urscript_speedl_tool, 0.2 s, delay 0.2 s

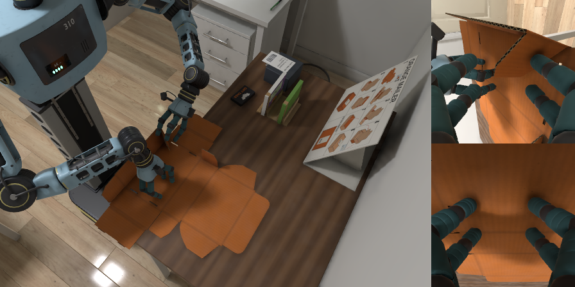R -165 952 444, 26 95 -16, 53 0 85, 50, tips 19 -34 131, 19 32 131, -19 33 131, -19 -33 131. L -153 903 611, -45 58 -68, 31 82 48, 52, tips 19 35 131, 19 -33 132, -19 -33 131, -19 33 131. Base. Camera 1776, 1 84 54, 100 -1 0

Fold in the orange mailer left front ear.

speedl(in_tool([0.000, -0.002, 0.000, 0.00, 0.00, 0.00]), a=5) # right
rq_move(131) # right
set_thumb([0.001, 0.008, -0.001]) # right
set_index([0.000, 0.000, 0.000]) # right
set_middle([0.000, 0.000, 0.000]) # right
set_ring([0.000, 0.000, 0.000]) # right
speedl(in_tool([0.034, -0.028, 0.041, 0.01, 0.04, 0.03]), a=5) # left
rq_move(142) # left
set_thumb([0.000, 0.000, 0.000]) # left
set_index([0.000, 0.000, 0.000]) # left
set_middle([0.000, 0.000, 0.000]) # left
set_ring([0.000, 0.002, -0.007]) # left
set_base([0.000, 0.000, 0.00])
